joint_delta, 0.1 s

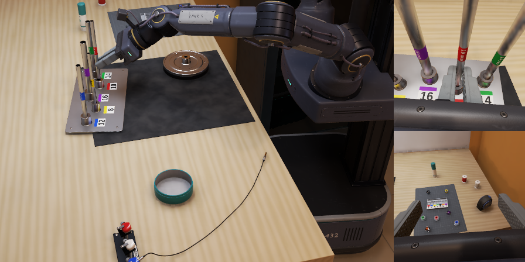R joints 35 -45 17 121 26 35 136, 356 -292 330, 91 -6 -40, -1 -99 12, 110. L joints 17 52 42 74 -102 35 -119, 756 178 87, 83 -3 -56, -4 -100 0, 9. Torso joints 370. Camera 599 1550 945, -6 -77 -63, -100 8 0

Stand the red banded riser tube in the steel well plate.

L500502499498500499502491
